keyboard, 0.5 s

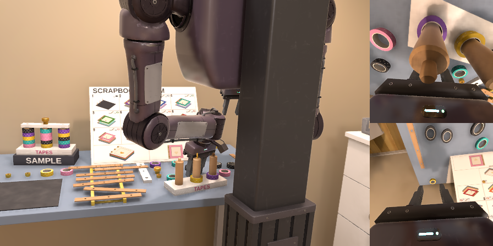R 190 270 1372, -11 91 41, -97 0 -25, 42. L 49 456 1190, -17 97 19, -74 0 -67, 42. Base. Camera 472, 1 23 97, 100 -4 0

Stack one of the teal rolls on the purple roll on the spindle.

L> r12 x5
